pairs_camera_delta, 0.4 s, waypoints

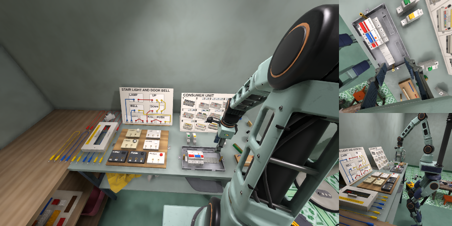R 276 186 657, 0 76 65, 25 -63 73, 58. Base. Camera 696, 0 -76 -65

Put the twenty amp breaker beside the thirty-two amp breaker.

position x=+136 y=-32 z=+35 rotation rx=-0.2 ry=+15.3 rz=+12.9 grip=+1 | base forward=+0 left=+0 turn_left=+0.0
